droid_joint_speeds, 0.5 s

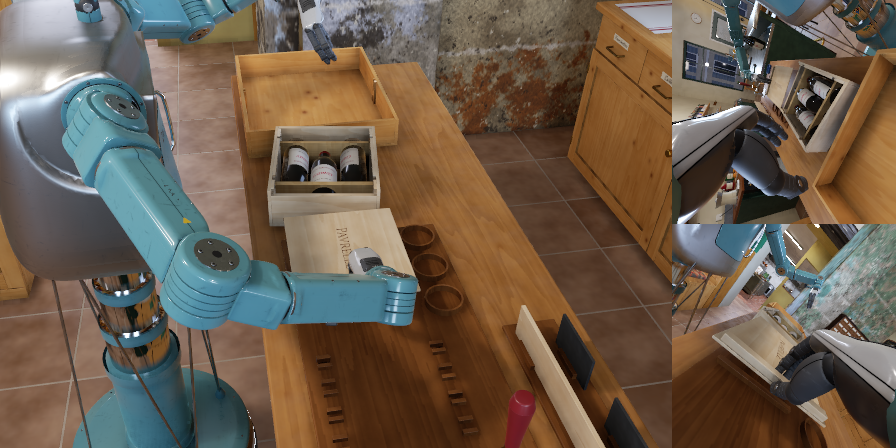R joints 57 73 -76 83 148 -63 -102, 409 -332 95, 5 38 -93, 14 92 38, 10, tips 15 35 124, 21 60 126, 4 61 125. L joints 59 46 -23 75 94 -96 -98, 542 324 242, 45 -13 -88, 28 96 0, 62, tips 15 -8 124, 21 -85 125, 4 -85 125. Torso joints 375. Base. Camera 118 -1172 924, 23 76 -61, 96 -28 0

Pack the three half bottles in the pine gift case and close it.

[0.07, 0.27, 0.07, 0.47, -0.03, 0.26, 0.48, 1.00, 0.000, 0.000, 0.000, 0.000, 0.000, 0.000, 0.000, 0.000, 0.000, 0.00, 0.00, 0.00, 0.00, 0.00, 0.00, 0.00, 0.36, 0.000, 0.000, 0.000, 0.000, 0.000, 0.000, 0.000, 0.000, 0.000, 0.000, 0.000, 0.000, 0.000]
